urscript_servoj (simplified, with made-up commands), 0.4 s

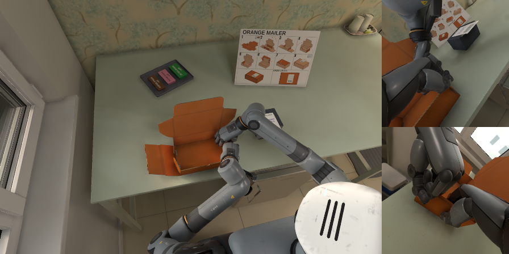R joints 32 31 -32 104 71 -82 -39, 517 -40 1039, 0 0 -100, -1 100 0, 4, tips 17 39 122, 25 59 125, 6 60 125, -14 61 120. L joints 14 21 -56 125 -9 -77 43, 449 -39 1055, 19 -7 -98, -90 39 -20, 0, tips 38 -65 101, 25 -43 65, 6 -40 65, -13 -38 59. Torso joints 810. Base. Camera 78 243 1938, 53 -14 -84, -23 -97 2
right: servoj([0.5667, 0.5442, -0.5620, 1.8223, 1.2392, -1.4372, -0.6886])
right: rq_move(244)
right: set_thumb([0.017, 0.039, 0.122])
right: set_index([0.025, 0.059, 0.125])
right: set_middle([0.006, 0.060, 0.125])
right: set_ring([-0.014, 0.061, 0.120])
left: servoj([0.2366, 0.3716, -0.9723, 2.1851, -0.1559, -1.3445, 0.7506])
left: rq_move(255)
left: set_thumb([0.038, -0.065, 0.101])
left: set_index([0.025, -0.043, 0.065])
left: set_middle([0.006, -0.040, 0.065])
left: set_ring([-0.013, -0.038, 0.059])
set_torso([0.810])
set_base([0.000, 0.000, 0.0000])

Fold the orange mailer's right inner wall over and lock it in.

right: servoj([0.5720, 0.5422, -0.5615, 1.8126, 1.2459, -1.4407, -0.6918])
right: rq_move(230)
right: set_thumb([0.016, 0.036, 0.122])
right: set_index([0.025, 0.061, 0.125])
right: set_middle([0.006, 0.062, 0.125])
right: set_ring([-0.014, 0.063, 0.120])
left: servoj([0.2320, 0.3741, -0.9722, 2.1492, -0.1222, -1.3323, 0.7452])
left: set_thumb([0.036, -0.064, 0.102])
left: set_index([0.025, -0.042, 0.064])
left: set_middle([0.006, -0.041, 0.064])
set_torso([0.809])
set_base([0.000, 0.000, -0.0002])
